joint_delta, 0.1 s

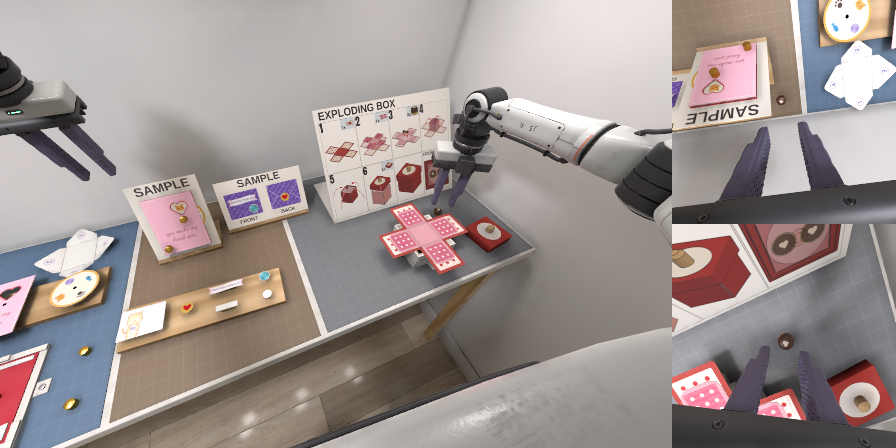R joints 79 52 -83 61 -95 85 35, 549 -451 60, 0 0 -100, -44 -90 0, 36. L joints 105 30 -105 43 -80 82 -161, 677 336 228, 24 2 -97, -10 99 0, 36. Torso joints 359. Base. Head -16 48. Camera 146 -21 524, 64 -18 -74, -28 -96 0

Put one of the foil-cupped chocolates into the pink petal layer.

R497491499481500495423500 L501501499502499499502500
